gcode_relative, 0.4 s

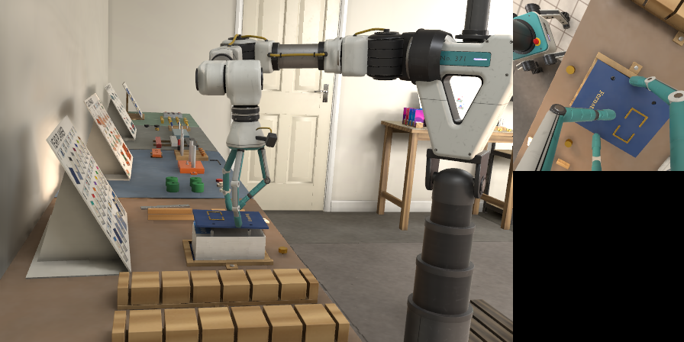R 434 -333 897, -5 5 -100, 71 -70 -7, 91, tips 0 23 184, 60 28 202, -59 29 201. Base. Camera 1400 330 1222, -82 -54 -19, -56 82 6

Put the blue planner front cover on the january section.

G91 G1 X2.0 Y-2.3 Z-7.5 A2.1 B1.8 C0.4 S76.0
